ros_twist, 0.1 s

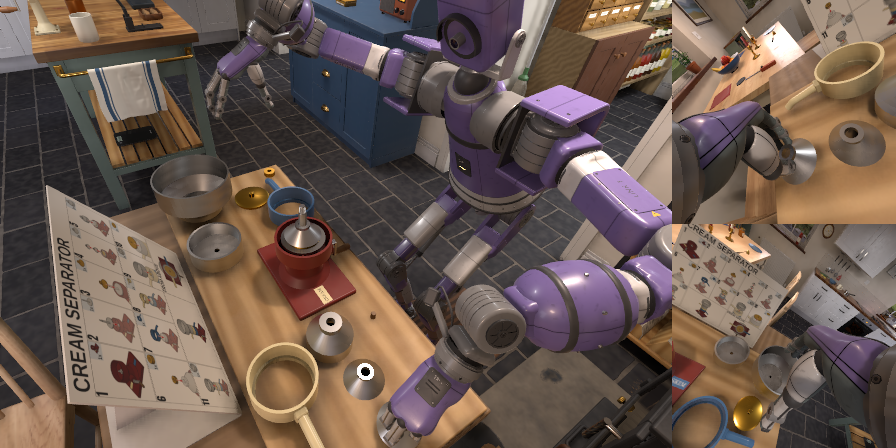R 542 -234 299, 1 0 -100, 100 -9 1, 96, tips 15 -12 123, 21 106 124, 4 106 125, -13 107 122. L 569 394 62, 0 0 -100, -99 -17 0, 22, tips 15 -28 124, 24 -64 125, 6 -66 125, -10 -42 56. Base. Camera 788 495 667, -41 -60 -69, -84 54 4

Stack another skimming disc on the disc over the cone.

right_twist: {linear: {x: 0.000, y: 0.000, z: 0.000}, angular: {x: 0.00, y: 0.00, z: 0.00}}
right_gripper: {position: 0.096}
right_thumb: {thumb_x: 0.000, thumb_y: 0.000, thumb_z: 0.000}
right_index: {index_x: 0.000, index_y: 0.000, index_z: 0.000}
right_middle: {middle_x: 0.000, middle_y: 0.000, middle_z: 0.000}
right_ring: {ring_x: 0.000, ring_y: 0.000, ring_z: 0.000}
left_twist: {linear: {x: -0.013, y: -0.122, z: 0.168}, angular: {x: 0.00, y: -0.01, z: -0.24}}
left_gripper: {position: 0.007}
left_thumb: {thumb_x: -0.004, thumb_y: 0.021, thumb_z: 0.005}
left_index: {index_x: 0.003, index_y: -0.014, index_z: 0.010}
left_middle: {middle_x: 0.000, middle_y: -0.015, middle_z: 0.007}
left_ring: {ring_x: 0.000, ring_y: 0.000, ring_z: 0.000}
cmd_vel: {linear: {x: 0.000, y: 0.000}, angular: {z: 0.00}}
